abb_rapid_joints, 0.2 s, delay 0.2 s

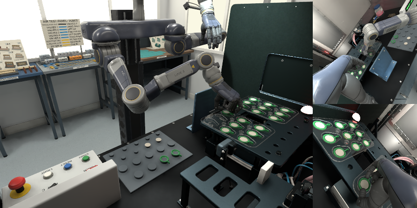R joints 0 68 -58 78 36 -84 37, 556 85 939, 0 0 -100, 92 40 0, 18, tips 17 24 107, 17 68 109, 7 45 63, -10 43 56, -22 42 51. L joints 75 103 -27 116 117 -103 31, 310 212 1175, 0 0 -100, -89 47 0, 96, tips 15 12 123, 21 -106 124, 4 -106 125, -13 -107 122, -28 -104 102. Torso joints 519. Base. Camera 937 -563 1323, -72 54 -44, 60 80 0
T_ROB_R: MoveAbsJ [0.1,68.0,-57.9,77.6,35.7,-84.2,37.1], vmax, fine, tool0;
T_ROB_R: g_MoveTo 17.6;
T_ROB_R: Set_thumb [17.2,24.1,106.8];
T_ROB_R: Set_index [17.2,68.0,108.6];
T_ROB_R: Set_middle [6.6,45.3,62.6];
T_ROB_R: Set_ring [-10.1,42.6,56.0];
T_ROB_R: Set_little [-22.1,41.7,50.6];
T_ROB_L: MoveAbsJ [74.6,103.2,-27.5,115.7,117.1,-102.9,30.8], vmax, fine, tool0;
T_ROB_L: g_MoveTo 96.0;
T_ROB_L: Set_thumb [15.0,12.0,123.1];
T_ROB_L: Set_index [21.1,-105.7,124.2];
T_ROB_L: Set_middle [4.0,-106.2,125.3];
T_ROB_L: Set_ring [-12.5,-106.9,121.5];
T_ROB_L: Set_little [-28.1,-104.4,102.2];
Set_torso [519.2];
Set_base [0.0,0.0,0.0];

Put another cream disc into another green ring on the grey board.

T_ROB_R: MoveAbsJ [1.9,69.1,-56.4,80.5,37.1,-87.2,36.3], vmax, fine, tool0;
T_ROB_R: g_MoveTo 19.2;
T_ROB_R: Set_thumb [17.3,23.1,106.8];
T_ROB_R: Set_index [17.3,70.5,107.6];
T_ROB_R: Set_middle [6.6,43.3,69.7];
T_ROB_R: Set_ring [-10.1,41.6,59.2];
T_ROB_R: Set_little [-21.1,38.7,54.8];
T_ROB_L: MoveAbsJ [74.5,103.3,-27.5,115.7,117.1,-102.9,30.9], vmax, fine, tool0;
Set_base [-0.1,-0.3,0.0];
